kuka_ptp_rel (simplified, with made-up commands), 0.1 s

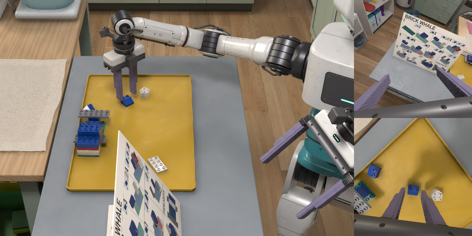R joints -48 58 80 80 -118 111 63, 126 -729 47, 0 0 -100, -94 33 0, 44. L joints 108 21 -75 86 96 -73 43, 541 -53 323, 38 -53 -76, -51 -81 30, 128. Torso joints 342. Base. Camera 1401 172 1185, -68 -38 -62, -49 87 1

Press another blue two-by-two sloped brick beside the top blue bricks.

R: PTP_REL {A1 0.10, A2 -0.20, A3 -0.42, A4 0.01, A5 -0.03, A6 -0.40, A7 0.00}
